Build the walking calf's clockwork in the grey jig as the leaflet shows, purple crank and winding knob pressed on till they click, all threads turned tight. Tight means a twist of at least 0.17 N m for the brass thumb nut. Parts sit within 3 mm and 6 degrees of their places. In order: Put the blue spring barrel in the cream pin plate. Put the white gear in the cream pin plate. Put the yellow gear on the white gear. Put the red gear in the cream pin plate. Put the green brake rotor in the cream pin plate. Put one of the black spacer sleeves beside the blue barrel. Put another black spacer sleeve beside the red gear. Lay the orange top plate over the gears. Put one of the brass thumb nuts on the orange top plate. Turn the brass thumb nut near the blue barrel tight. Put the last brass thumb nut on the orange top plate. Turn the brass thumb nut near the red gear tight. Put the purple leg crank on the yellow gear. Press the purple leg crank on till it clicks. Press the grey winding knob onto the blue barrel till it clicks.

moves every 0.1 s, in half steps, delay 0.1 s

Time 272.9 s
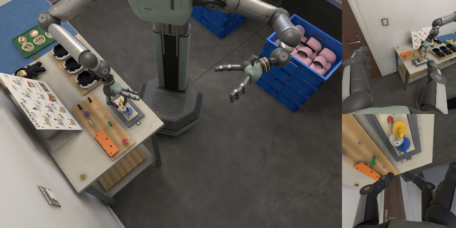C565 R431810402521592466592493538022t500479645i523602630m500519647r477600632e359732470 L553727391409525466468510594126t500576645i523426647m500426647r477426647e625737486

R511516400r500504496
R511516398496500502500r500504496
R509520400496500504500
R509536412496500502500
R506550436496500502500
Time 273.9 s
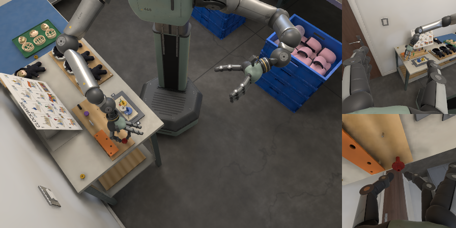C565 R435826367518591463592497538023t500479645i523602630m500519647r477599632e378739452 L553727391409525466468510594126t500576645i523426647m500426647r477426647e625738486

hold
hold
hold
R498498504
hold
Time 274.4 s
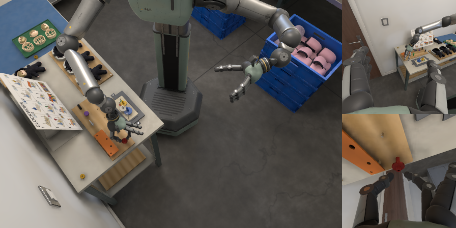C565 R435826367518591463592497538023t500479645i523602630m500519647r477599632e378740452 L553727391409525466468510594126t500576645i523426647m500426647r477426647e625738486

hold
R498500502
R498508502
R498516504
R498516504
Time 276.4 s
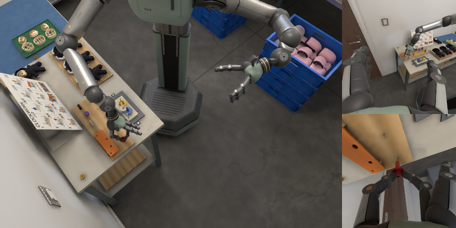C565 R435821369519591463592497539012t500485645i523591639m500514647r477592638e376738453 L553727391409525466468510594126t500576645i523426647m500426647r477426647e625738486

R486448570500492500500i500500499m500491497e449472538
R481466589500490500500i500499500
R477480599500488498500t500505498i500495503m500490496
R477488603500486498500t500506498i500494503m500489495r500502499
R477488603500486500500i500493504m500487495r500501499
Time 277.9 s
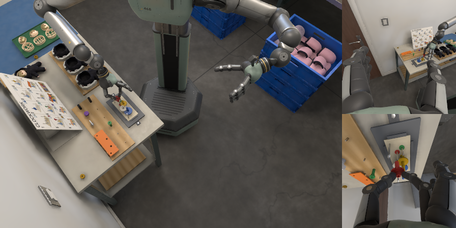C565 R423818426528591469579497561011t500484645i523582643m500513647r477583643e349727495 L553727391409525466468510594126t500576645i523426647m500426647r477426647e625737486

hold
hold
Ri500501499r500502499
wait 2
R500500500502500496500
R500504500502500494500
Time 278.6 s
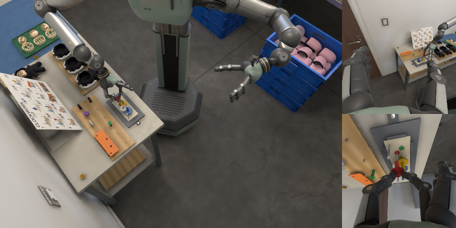C565 R423818426528591469579496561011t500484645i523587640m500513647r477588640e349727495 L553727391409525466468510594126t500576645i523426647m500426647r477426647e625737486

R498508500502500494500
R498510502504500494500
hold
hold
hold
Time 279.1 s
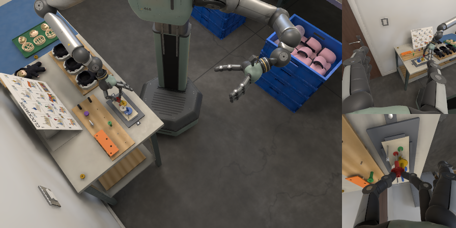C565 R423820426533590471579491561011t500484645i523587640m500513647r477588640e349728496 L553727391409525466468510594126t500576645i523426647m500426647r477426647e625737486

hold
hold
hold
hold
R500512504498500500500e500500498
R500524504496500500500
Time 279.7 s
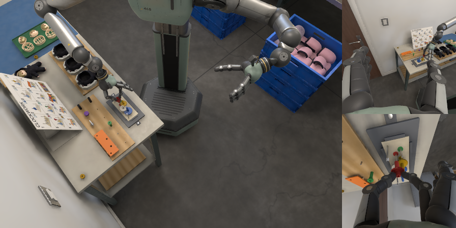C565 R423820426532590471579491561011t500484645i523587640m500513647r477588640e349728496 L553727391409525466468510594126t500576645i523426647m500426647r477426647e625737486

R498530504496500500500
R498530504
R498528502
R500522500i500501499m500493497
R500512502t500502499i500504497m500496498r500504497
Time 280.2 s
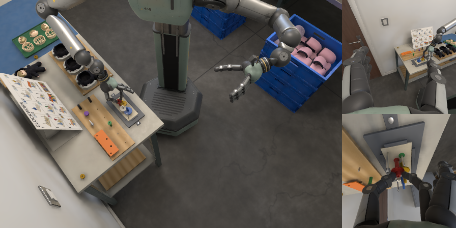C565 R423828426532589469579492561011t500484645i523587640m500513647r477588640e350731495 L553727391409525466468510594126t500576645i523426647m500426647r477426647e625737486

Rt500498500i500510493m500501499r500510493
Rt500495500i500514490m500504499r500513491
Rm500505499r500511492
Rt500495500
Rt500496500r500503497
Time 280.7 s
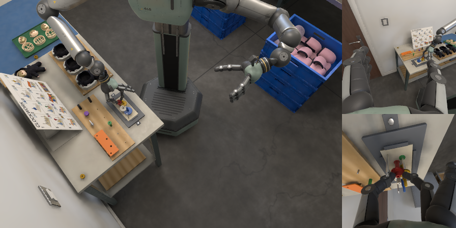C565 R423829426532589469579492561017t500482645i523600631m500516646r477600632e350731495 L553727391409525466468510594126t500576645i523426647m500426647r477426647e625737486

Ri500501499r500501499
Rt500499500
R500496502t500501500r500503498
R500478502
R498456496t500498500m500503500r500501499
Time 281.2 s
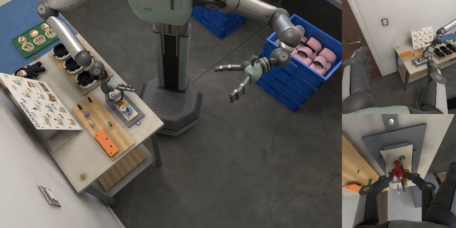C565 R423828426532590469579492561022t500479645i523602629m500519646r477602630e350730496 L553727391409525466468510594126t500576645i523426647m500426647r477426647e625737486

R491438480500504500500t500495500m500505500
R487434458502510502500
R478456433504514502500
R473482411504518502500
R471498403504520504500e524510429
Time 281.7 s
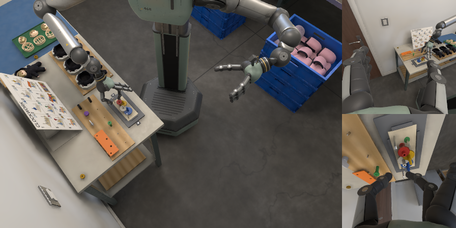C565 R419815414529590468584492554031t500475645i523603629m500523646r477603629e351728488 L553727391409525466468510594126t500576645i523426647m500426647r477426647e625737486

R471504405504520504500
R475520419504518504500
R482540443502514504500
R489546470500508502500
R496542492
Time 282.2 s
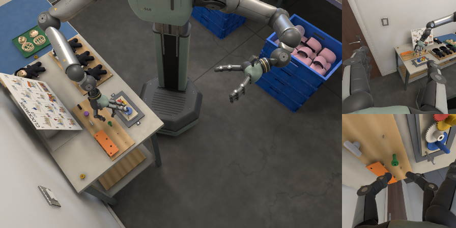C565 R413820394521592468591493541032t500474645i523603629m500523646r477602629e357731475 L553727391409525466468510594126t500576645i523426647m500426647r477426647e625737486

R498526504
hold
hold
hold
hold
hold
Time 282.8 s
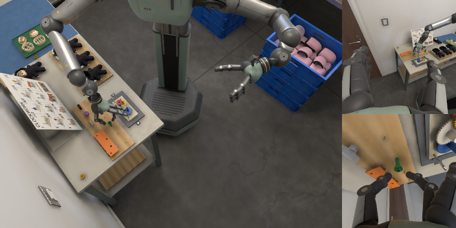C565 R413826392521592467592493540032t500474645i523603629m500523646r477602629e358734475 L553727391409525466468510594126t500576645i523426647m500426647r477426647e625737486

hold
R500510500
R500522500
R500524500
R500518502t500502500m500499500
R500510502t500505500m500496500
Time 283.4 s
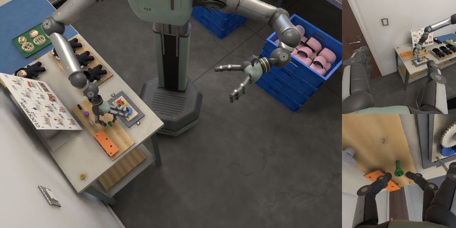C565 R413830392521592467592493540032t500474645i523603629m500523646r477602629e359736474 L553727391409525466468510594126t500576645i523426647m500426647r477426647e625737486

R500502502498500502500
Rt500505500m500496500
R500498502500500500500t500505500m500496500
Rt500505500m500496500
Rt500505500m500496500
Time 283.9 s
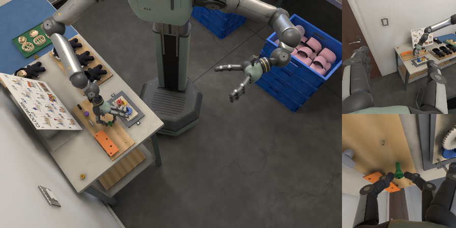C565 R413831392520592467592494540019t500481645i523603629m500518646r477602629e360737474 L553727391409525466468510594126t500576645i523426647m500426647r477426647e625737486

Rt500501500m500499500
Rt500503499i500499501m500495499r500499501
R498496502t500506497i500494505m500489496r500496504
R498484502t500509496m500485494r500494505
R500466502i500494505r500493506
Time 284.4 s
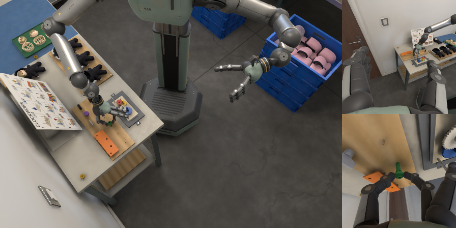C565 R413830392520592467592494540016t500483645i523599633m500516646r477599632e359736474 L553727391409525466468510594126t500576645i523426647m500426647r477426647e625737486

R502444508500504500500t500509497i500494505m500486495r500492506
R505430522500508500500i500494505r500494504
R514436552500518500500i500493505
R521452579500530498500r500495503e477478537
R527468595500536498500r500494503
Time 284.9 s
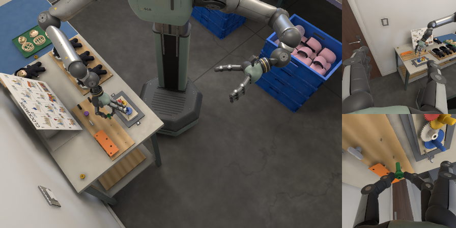C565 R416815402516592464596494527016t500483645i523590639m500516646r477589640e354730480 L553727391409525467468510594126t500576645i523426647m500426647r477426647e625737486

R527478597500538498500i500496502r500494503
R529486595502538498500i500496502r500495503
R529490591502538500500i500496502r500495503
R525508579500534500500i500495502r500495502
R518526561500524500500i500495502r500498501
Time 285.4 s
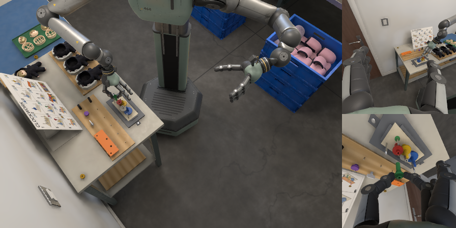C565 R423812426503592461599493493016t500483645i523584642m500516646r477581644e353732486 L553727391409525466468510594126t500576645i523426647m500426647r477426647e625737486

R511538536500512500500i500495502r500498500
R502538512500504500500i500496502r500498501
R498526502
hold
hold
